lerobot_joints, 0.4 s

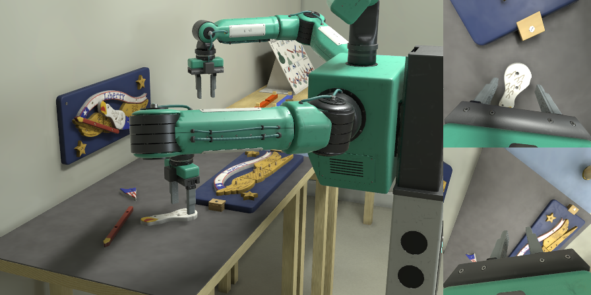R joints 115 46 -108 93 -73 90 92, 619 -283 231, -1 0 -100, -75 -67 0, 36. L joints 97 46 -110 121 86 -75 -50, 477 188 39, -1 0 -100, -83 56 0, 78. Torso joints 610. Base. Camera -251 1619 715, 37 -88 -31, -92 -39 0
{"right_j1.pos": 114.8, "right_j2.pos": 46.4, "right_j3.pos": -107.7, "right_j4.pos": 93.0, "right_j5.pos": -73.0, "right_j6.pos": 89.9, "right_j7.pos": 92.2, "right_grip.pos": 33, "left_j1.pos": 96.6, "left_j2.pos": 46.4, "left_j3.pos": -109.7, "left_j4.pos": 121.0, "left_j5.pos": 86.3, "left_j6.pos": -74.8, "left_j7.pos": -49.6, "left_grip.pos": 71, "t1.pos": 610.2, "forward.pos": 0.0, "left.pos": 0.0, "turn_left.pos": 0.0}

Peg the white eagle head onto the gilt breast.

{"right_j1.pos": 114.8, "right_j2.pos": 46.4, "right_j3.pos": -107.7, "right_j4.pos": 93.0, "right_j5.pos": -73.0, "right_j6.pos": 89.9, "right_j7.pos": 92.2, "right_grip.pos": 33, "left_j1.pos": 96.5, "left_j2.pos": 46.0, "left_j3.pos": -109.6, "left_j4.pos": 120.9, "left_j5.pos": 86.3, "left_j6.pos": -74.9, "left_j7.pos": -49.3, "left_grip.pos": 71, "t1.pos": 610.2, "forward.pos": -0.1, "left.pos": 0.2, "turn_left.pos": 0.0}
